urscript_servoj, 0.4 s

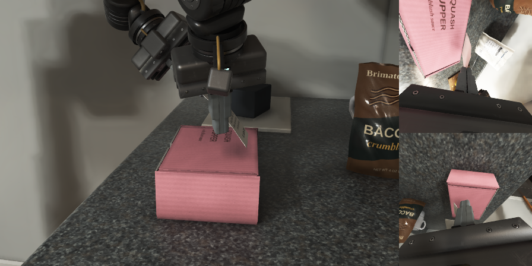R joints 102 29 -128 52 -52 47 24, 684 -326 160, 6 42 -91, -97 -18 -15, 0. L joints 90 -14 -99 64 -42 -31 51, 658 -219 189, 65 -43 -63, 66 -9 75, 0. Torso joints 843. Base. Camera 656 -898 333, 0 95 -31, 100 0 0
servoj([1.7845, 0.5117, -2.2257, 0.9094, -0.8989, 0.8283, 0.4139]) # right
rq_move(255) # right
servoj([1.5677, -0.2490, -1.7213, 1.1105, -0.7356, -0.5331, 0.8974]) # left
rq_move(255) # left
set_torso([0.843])
set_base([0.000, 0.000, 0.0000])

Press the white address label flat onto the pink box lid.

servoj([1.5557, -0.3317, -1.7118, 1.0006, -0.7443, -0.5272, 0.8872]) # left
set_base([0.000, 0.000, -0.0002])
